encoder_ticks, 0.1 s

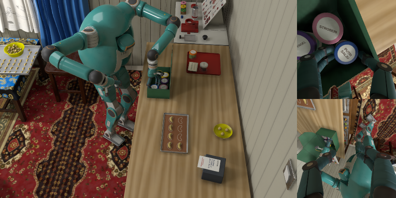R joints 108 114 -105 106 142 -78 145, 335 -381 252, -3 61 -79, -79 -50 -35, 52, tips 0 -35 146, 12 34 147, -12 34 147. L joints 94 26 -87 98 -107 66 2, 417 -80 54, 17 -18 -97, -8 -98 17, 58, tips 0 38 145, 12 -38 146, -12 -37 147. Torso joints 474. Base. Camera 1277 -1428 1573, -39 58 -71, 83 55 0
3281,3344,858,3249,3669,1157,3696,52,0,-35,146,12,34,147,-12,34,147,3113,2349,1060,3169,827,2800,2067,58,0,38,145,12,-38,146,-12,-37,147,474,0,0,2048

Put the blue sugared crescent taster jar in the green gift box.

3281,3344,858,3249,3669,1157,3696,52,0,-35,146,12,34,147,-12,34,147,3147,2370,1088,3200,865,2831,2074,59,0,39,145,12,-37,146,-12,-38,147,474,0,0,2048
